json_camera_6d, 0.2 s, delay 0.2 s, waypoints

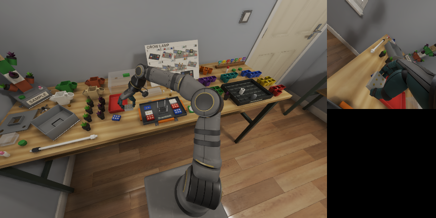R -189 -14 659, -1 67 74, -98 15 -15, 40, tips 13 14 104, 18 66 105, 3 67 105. Base. Camera 603, 0 -67 -74
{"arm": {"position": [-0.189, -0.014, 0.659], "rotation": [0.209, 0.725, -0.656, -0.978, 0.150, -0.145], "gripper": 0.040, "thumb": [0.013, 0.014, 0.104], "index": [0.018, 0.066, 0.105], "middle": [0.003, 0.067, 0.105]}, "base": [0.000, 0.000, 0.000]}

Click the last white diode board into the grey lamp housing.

{"arm": {"position": [-0.109, -0.024, 0.708], "rotation": [0.280, 0.714, -0.642, -0.960, 0.207, -0.189], "gripper": 0.026, "thumb": [0.017, 0.053, 0.089], "index": [0.017, 0.040, 0.097], "middle": [0.004, 0.051, 0.101]}, "base": [0.000, -0.001, 0.000]}
